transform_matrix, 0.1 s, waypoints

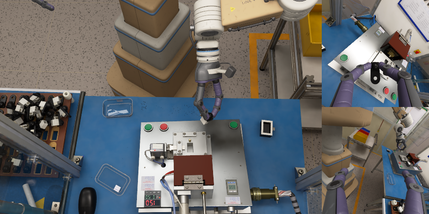R 325 -86 278, -31 85 -43, 78 49 40, 126, tips 0 -74 146, 0 74 147. L 381 500 200, 64 46 -61, 76 -32 56, 13, tips 0 14 146, 0 -16 146. Camera 691 625 1063, -27 -27 -92, -56 83 -8
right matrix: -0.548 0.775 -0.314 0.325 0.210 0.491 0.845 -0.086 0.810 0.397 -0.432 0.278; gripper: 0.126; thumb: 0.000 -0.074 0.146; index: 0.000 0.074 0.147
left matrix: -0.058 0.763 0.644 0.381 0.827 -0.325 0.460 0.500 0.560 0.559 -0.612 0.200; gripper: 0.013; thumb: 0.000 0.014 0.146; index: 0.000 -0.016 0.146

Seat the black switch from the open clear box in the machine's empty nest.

right matrix: -0.548 0.775 -0.314 0.325 0.210 0.491 0.845 -0.086 0.810 0.398 -0.432 0.278
left matrix: 0.054 0.755 0.654 0.387 0.759 -0.456 0.464 0.499 0.649 0.471 -0.598 0.207; gripper: 0.000; thumb: 0.000 0.001 0.140; index: 0.000 0.005 0.137
